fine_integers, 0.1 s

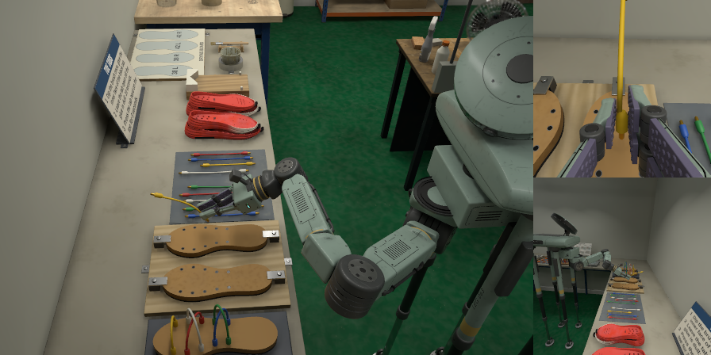R 779 -131 131, 88 -2 -47, -1 -100 1, 11. Base. Camera 736 752 1027, -9 -74 -66, -99 10 3
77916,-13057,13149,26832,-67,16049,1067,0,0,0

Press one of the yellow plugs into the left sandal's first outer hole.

80223,-7305,13169,26647,-73,16354,17,-2,-8,0
